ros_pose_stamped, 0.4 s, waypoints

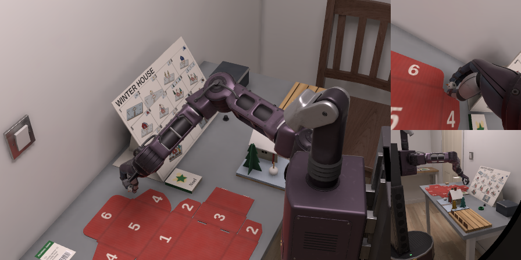R 578 -264 64, 4 -3 -100, 77 -63 5, 13, tips 12 23 105, 20 50 106, 5 49 105, -8 34 52, -18 34 46. Base. Camera 109 866 1242, 18 -76 -63, -98 -19 -5
pose: {position: {x: 0.5776, y: -0.2642, z: 0.0640}, orientation: {x: 0.904, y: 0.427, z: 0.013, w: 0.021}}
gripper: {position: 0.0133}
thumb: {thumb_x: 0.0125, thumb_y: 0.0234, thumb_z: 0.1046}
index: {index_x: 0.0199, index_y: 0.0495, index_z: 0.1057}
middle: {middle_x: 0.0054, middle_y: 0.0491, middle_z: 0.1054}
ring: {ring_x: -0.0082, ring_y: 0.0344, ring_z: 0.0515}
little: {little_x: -0.0180, little_y: 0.0342, little_z: 0.0463}
base: {forward: 0.0000, left: 0.0000, turn_left: 0.000}

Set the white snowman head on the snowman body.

pose: {position: {x: 0.5376, y: -0.2257, z: 0.0775}, orientation: {x: 0.783, y: 0.621, z: 0.018, w: 0.009}}
gripper: {position: 0.0000}
thumb: {thumb_x: 0.0132, thumb_y: 0.0297, thumb_z: 0.1026}
index: {index_x: 0.0194, index_y: 0.0465, index_z: 0.1045}
middle: {middle_x: 0.0054, middle_y: 0.0465, middle_z: 0.1045}
ring: {ring_x: -0.0083, ring_y: 0.0336, ring_z: 0.0522}
little: {little_x: -0.0178, little_y: 0.0342, little_z: 0.0462}
base: {forward: -0.0001, left: 0.0000, turn_left: 0.000}
